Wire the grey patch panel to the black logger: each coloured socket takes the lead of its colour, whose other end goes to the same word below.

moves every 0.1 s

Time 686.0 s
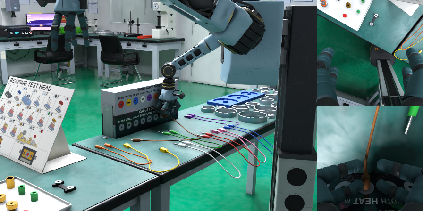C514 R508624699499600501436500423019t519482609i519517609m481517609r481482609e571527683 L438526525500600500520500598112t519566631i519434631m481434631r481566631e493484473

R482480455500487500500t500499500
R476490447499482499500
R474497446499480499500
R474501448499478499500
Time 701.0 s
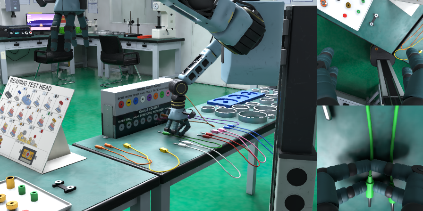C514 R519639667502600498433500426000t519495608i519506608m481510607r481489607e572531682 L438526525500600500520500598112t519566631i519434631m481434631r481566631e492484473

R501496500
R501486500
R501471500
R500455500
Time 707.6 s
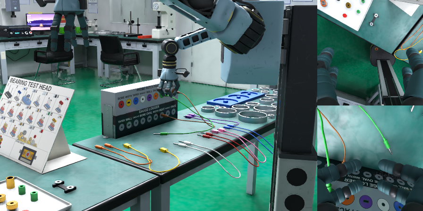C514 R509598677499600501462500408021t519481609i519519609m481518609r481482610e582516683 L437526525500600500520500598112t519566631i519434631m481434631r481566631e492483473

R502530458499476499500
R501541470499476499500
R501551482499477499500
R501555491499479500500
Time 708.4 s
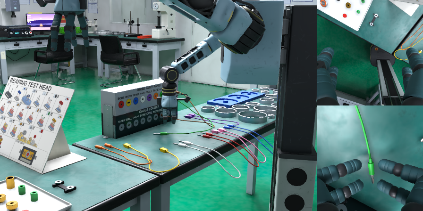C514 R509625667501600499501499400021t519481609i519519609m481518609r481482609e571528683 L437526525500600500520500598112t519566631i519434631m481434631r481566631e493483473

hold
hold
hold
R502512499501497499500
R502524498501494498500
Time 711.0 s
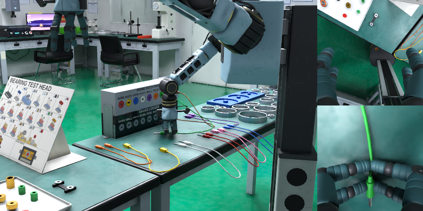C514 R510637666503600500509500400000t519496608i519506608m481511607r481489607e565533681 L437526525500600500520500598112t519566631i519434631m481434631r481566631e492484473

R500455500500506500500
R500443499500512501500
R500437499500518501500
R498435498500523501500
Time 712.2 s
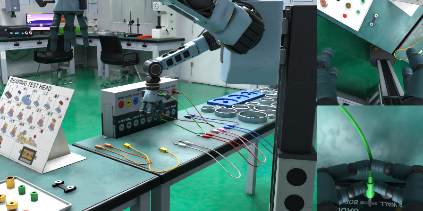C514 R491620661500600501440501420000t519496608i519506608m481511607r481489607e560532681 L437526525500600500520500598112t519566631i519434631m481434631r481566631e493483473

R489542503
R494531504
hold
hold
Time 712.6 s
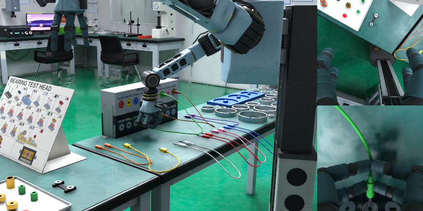C514 R488629662499600501436500423000t519496608i519506608m481511607r481489607e554537678 L437526525500600500520500598112t519566631i519434631m481434631r481566631e493483473

hold
hold
hold
hold
hold
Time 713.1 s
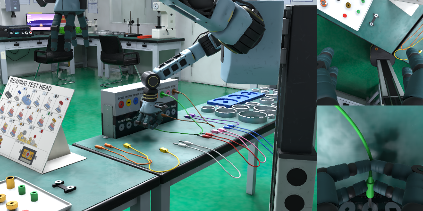C514 R488630662499600501436500423000t519496608i519506608m481511607r481489607e554537678 L437526525500600500520500598112t519566631i519434631m481434631r481566631e493483473

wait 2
R500499501
R498498502499501499500
R496498503
R495498504
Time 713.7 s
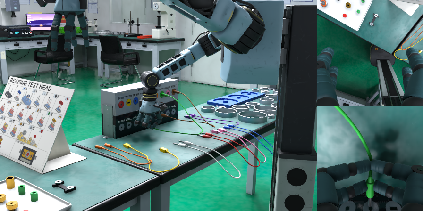C514 R488629663500600500435500424000t519496608i519506608m481511607r481489607e554538678 L437526525500600500520500598112t519566631i519434631m481434631r481566631e493483473

R495499504
R495499504
R495499504
R495499504
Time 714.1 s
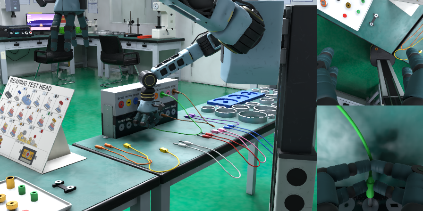C514 R486629664500600500435500424000t519496608i519506608m481511607r481489607e553538677 L437526525500600500520500598112t519566631i519434631m481434631r481566631e493483473

R496499504
R496499504
R495499505
R495499505
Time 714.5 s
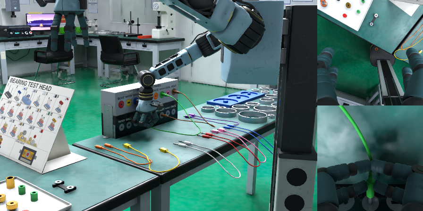C514 R484629665500600500435500424000t519496608i519506608m481511607r481489607e552538677 L437526525500600500520500598112t519566631i519434631m481434631r481566631e493483473

R494499505
R493499506
R493500506
R494499506
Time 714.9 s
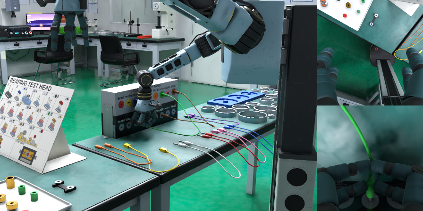C514 R483629667500600500436500424000t519496608i519506608m481511607r481489607e550539676 L438526525500600500520500598112t519566631i519434631m481434631r481566631e492483473

R493499507
R492499508
R490499509
R490499510500500500500
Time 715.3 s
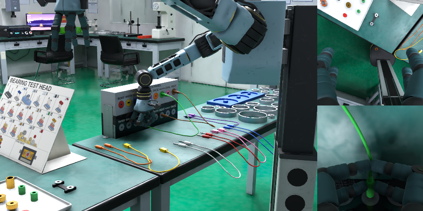C514 R481629668500600501436500424000t519496608i519506608m481511607r481489607e549539675 L438526525500600500520500598112t519566631i519434631m481434631r481566631e492483473

R491499508
R493499508
R492499508
Rt500510491
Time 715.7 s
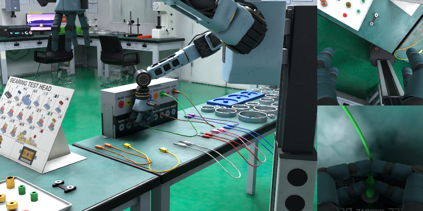C514 R480629669500600501436500423000t519496608i519506608m481511607r481489607e548540675 L438525524500600500520500598112t519566631i519434631m481434631r481566631e492483473

R499501501
R500500501
hold
R499500502
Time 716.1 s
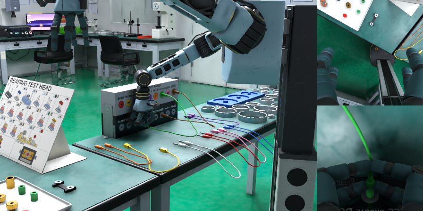C514 R481629669499600501436500423000t519496608i519506608m481511607r481489607e549539675 L437526525500600500520500598112t519566631i519434631m481434631r481566631e492483474

hold
hold
R499500502t500510492i500484486m500484488
Rt500504496i500491492m500490493r500510493
R500499501t500494500i500503498m500499499r500500499
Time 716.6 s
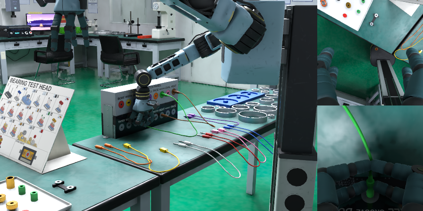C514 R481629669499600501436500423000t519495608i519506608m481511607r481489607e549539675 L438526525500600500520500598112t519566631i519434631m481434631r481566631e492483473

Rt500488501i500510501m500505502r500495502
Rt500488502i500511502m500506502r500494502
R501497500i500510502m500505502r500495502
R503484498t500497501i500504501r500497501
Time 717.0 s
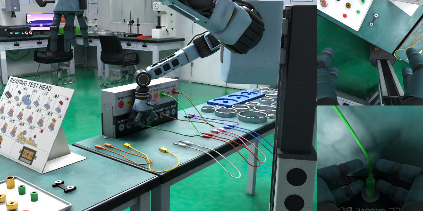C514 R480629669500600501436500423018t519483609i519517609m481517609r481483609e549539675 L437526526500600500520500598112t519566631i519434631m481434631r481566631e492483473

R506468497t500498500i500503500m500503500r500497500
R515453495m500502500r500498500
R525447493
R539450491
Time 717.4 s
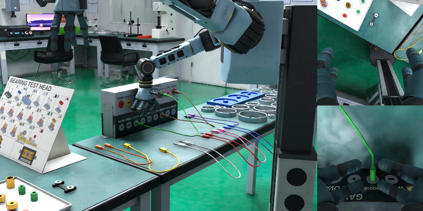C514 R485614667499600501436500423021t519481609i519519609m481519609r481481609e555533679 L437526525500600500520500598112t519566631i519434631m481434631r481566631e493483473

R551458489
R561468487499501499500
R566477486
R568490486
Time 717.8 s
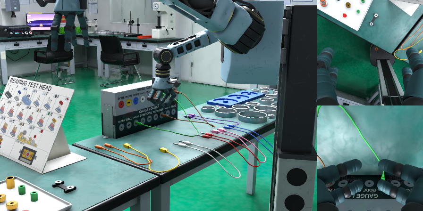C514 R504604664499600501435500424021t519481609i519519609m481519609r481481609e572523683 L438526525500600500520500598112t519566631i519434631m481434631r481566631e493483473

R568502485
R566516486
R564525486
R562532486
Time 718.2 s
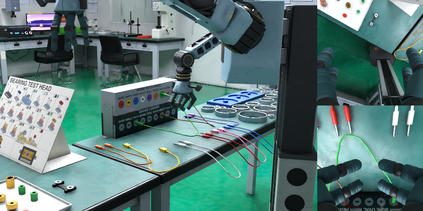C514 R525609659499600501435500424021t519481609i519519609m481519609r481481609e585514683 L438526525500600500520500598112t519566631i519434631m481434631r481566631e492483473

R561534487499501499500
R558534487e514492497
R554532488
R546528489
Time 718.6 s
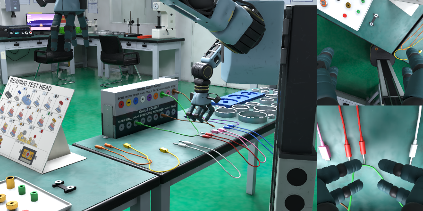C514 R544621655500600500434500425021t519481609i519519609m481519609r481481609e590511681 L438526525500600500520500598112t519566631i519434631m481434631r481566631e492483473

R538522491
R524514494
hold
hold
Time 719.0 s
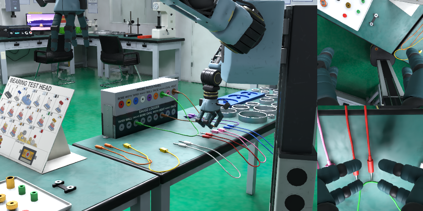C514 R551625653500600500434500425021t519481609i519519609m481519609r481481609e591511681 L437526525500600500520500598112t519566631i519434631m481434631r481566631e492483473

hold
hold
R504507498499498499500
R506515496499496499500
R507523495499495498500
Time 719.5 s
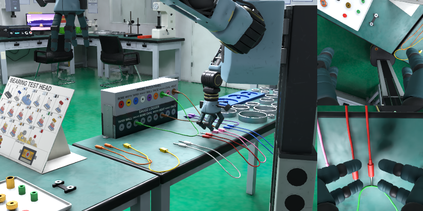C514 R553628653501600499436500423021t519481609i519519609m481519609r481481609e590512682 L438526525500600500520500598112t519566631i519434631m481434631r481566631e492483473

R505526496499495499500
R503525497499497499500
R502521498t500505500i500495500m500495500r500505500
R501517499
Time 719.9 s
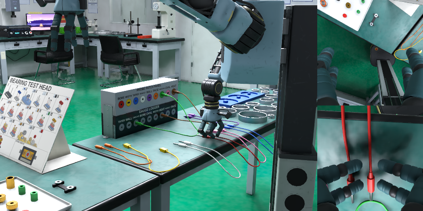C514 R554636652502600498439500421017t519483609i519517609m481517609r481483609e586518682 L437526525500600500520500598112t519566631i519434631m481434631r481566631e492483473

R500513499t500505500i500495500m500495500r500505500
Rt500505500i500495500m500495500r500505500
R501505499t500505500i500495500m500495500r500504501
Rt500505500i500495500m500501500r500498502
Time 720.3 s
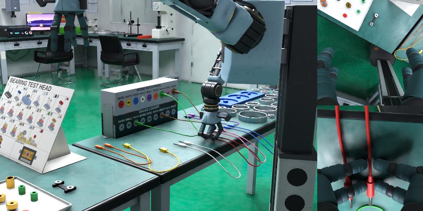C514 R553638651502600499439500421005t519490609i519511609m481513609r481488608e584521683 L437526525500600500520500598112t519566631i519434631m481434631r481566631e492483473

Rt500505500i500495500m500501501
Rt500505500i500495500m500501500r500498501
Rt500505500i500495500
Rt500505500i500495500
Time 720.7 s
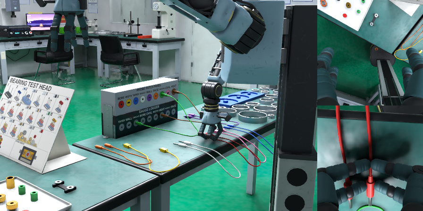C514 R553638652502600499439501421000t519494610i519508610m481514608r481487607e584521683 L437526525500600500520500598112t519566631i519434631m481434631r481566631e492483473

Rt500503497i500495496m500496498r500503499
Rt500507493i500488490m500488492r500510494
Rt500511489i500482484m500482486r500516488
Rt500512489i500482483m500483486r500516488
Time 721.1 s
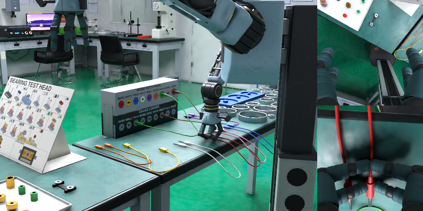C514 R553639651502600499439500421000t519495608i519506608m481511607r481490605e584521683 L437526525500600500520500598112t519566631i519434631m481434631r481566631e492483473

Rt500511491i500483485r500515490
hold
hold
R502490500
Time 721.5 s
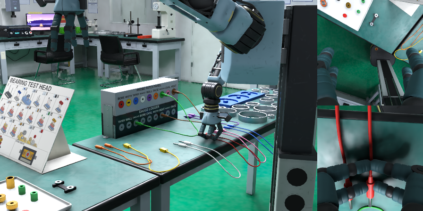C514 R553639652502600499439500421000t519495608i519506608m481511607r481490605e584521683 L437526525500600500520500598112t519566631i519434631m481434631r481566631e492483473

R503476499
R502456498
R500443498500499500500m500484487r500515488
R487440503
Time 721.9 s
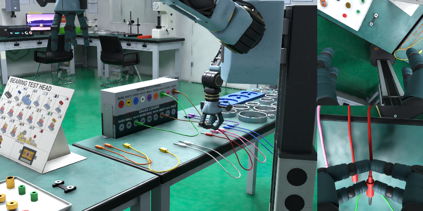C514 R553625652502600498439500421000t519495608i519506608m481511607r481489607e590512682 L438526526500600500520500598112t519566631i519434631m481434631r481566631e492483473

R472445509501499501500e520475491
R457453512
R447460512
R440467513
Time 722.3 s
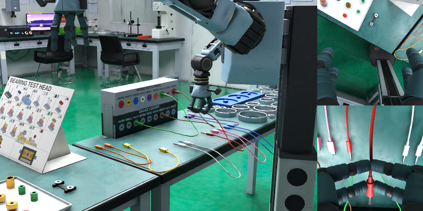C514 R540610656502600499440500420000t519495608i519506608m481511607r481489607e594506680 L437526525500600500520500598112t519566631i519434631m481434631r481566631e492484473

R435473516500500501500
R433478518
R432481519501501502500
R432488519
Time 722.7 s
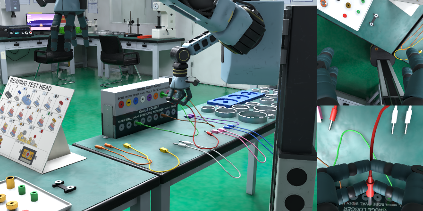C514 R517603662501600499439500420000t519495608i519506608m481511607r481489607e585514683 L437526525500600500520500598112t519566631i519434631m481434631r481566631e492484473

R434498518501502502500
R445520516501502502500
R459541514501503502500e459531496
R474557511e465528494
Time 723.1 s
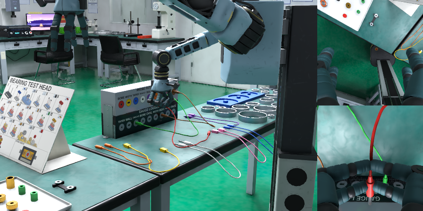C514 R500610668500600499437499422000t519495608i519506608m481511607r481489607e571525683 L437526525500600500520500598112t519566631i519434631m481434631r481566631e493484473

R485561509502502502500e471527492
R492555506
R496545505
R499529503
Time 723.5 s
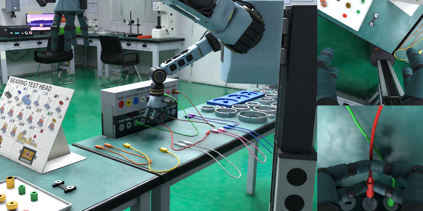C514 R496627670499600500436500423000t519495608i519506608m481511607r481489607e562533681 L437526525500600500520500598112t519566631i519434631m481434631r481566631e493483473

R501515501
hold
hold
hold
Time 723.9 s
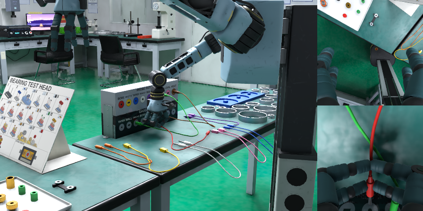C514 R496630670499600501436500423000t519495608i519506608m481511607r481489607e561535680 L438526525500600500520500598112t519566631i519434631m481434631r481566631e493483473

hold
R500499500
R498498502502500502500
R496497503503500503500
R495497503
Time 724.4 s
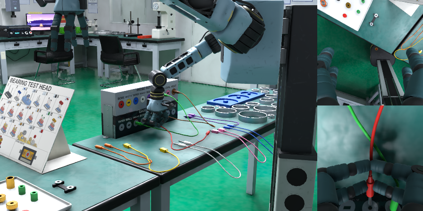C514 R495629671497600503436500423000t519495608i519506608m481511607r481489607e562535680 L437526525500600500520500598112t519566631i519434631m481434631r481566631e493483473

R496498503
R495499504
R495499505
R495499504
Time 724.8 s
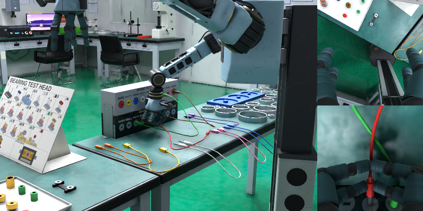C514 R493629673496600503436500423000t519495608i519506608m481511607r481489607e561535680 L437526525500600500520500598112t519566631i519434631m481434631r481566631e493483473

R495499504
R495499504
R495499504
R495499504
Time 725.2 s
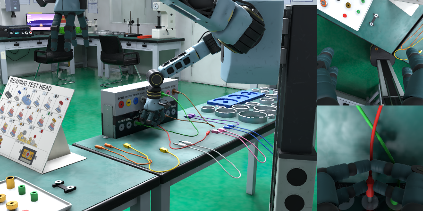C514 R491629674496600503436500423000t519495608i519506608m481511607r481489607e560536680 L438526525500600500520500598112t519566631i519434631m481434631r481566631e493483473

R495499505
R494499505
R494499505
R494499505
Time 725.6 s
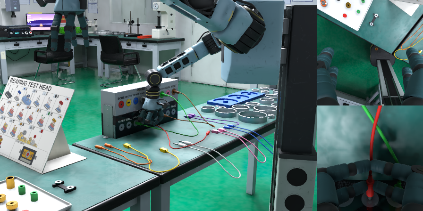C514 R490629675496600503436500423000t519495608i519506608m481511607r481489607e558536679 L438526525500600500520500598112t519566631i519434631m481434631r481566631e492483473

R494499505
R493499506
R492499508
R490500509
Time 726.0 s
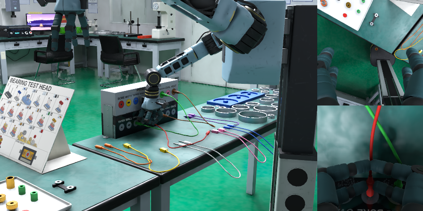C514 R489629676496600504436500423000t519495608i519506608m481511607r481489607e557537679 L438526525500600500520500598112t519566631i519434631m481434631r481566631e492483473

R491500508
R492499507
R493499507
R492499507
